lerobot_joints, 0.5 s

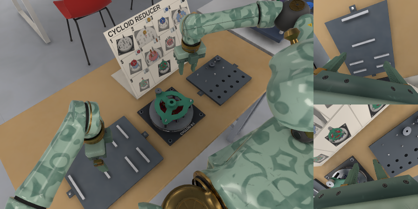R joints 114 18 -108 84 132 -93 100, 544 -78 103, 1 0 -100, -18 -98 0, 42. L joints 106 80 -91 130 -124 113 85, 376 347 116, 1 0 -100, 96 -29 1, 110. Torso joints 272. Base. Camera 66 308 754, 50 -25 -83, -48 -88 -2
{"right_j1.pos": 113.7, "right_j2.pos": 18.5, "right_j3.pos": -107.8, "right_j4.pos": 83.6, "right_j5.pos": 131.9, "right_j6.pos": -93.4, "right_j7.pos": 99.9, "right_grip.pos": 38, "left_j1.pos": 106.2, "left_j2.pos": 80.5, "left_j3.pos": -91.2, "left_j4.pos": 129.5, "left_j5.pos": -124.1, "left_j6.pos": 113.4, "left_j7.pos": 84.8, "left_grip.pos": 100, "t1.pos": 271.9, "forward.pos": 0.0, "left.pos": 0.0, "turn_left.pos": 0.0}

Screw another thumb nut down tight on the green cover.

{"right_j1.pos": 104.3, "right_j2.pos": 33.8, "right_j3.pos": -97.6, "right_j4.pos": 85.6, "right_j5.pos": 125.2, "right_j6.pos": -102.2, "right_j7.pos": 43.4, "right_grip.pos": 38, "left_j1.pos": 106.2, "left_j2.pos": 80.4, "left_j3.pos": -91.2, "left_j4.pos": 129.5, "left_j5.pos": -124.1, "left_j6.pos": 113.5, "left_j7.pos": 84.9, "left_grip.pos": 100, "t1.pos": 271.9, "forward.pos": 0.1, "left.pos": 0.2, "turn_left.pos": 0.0}
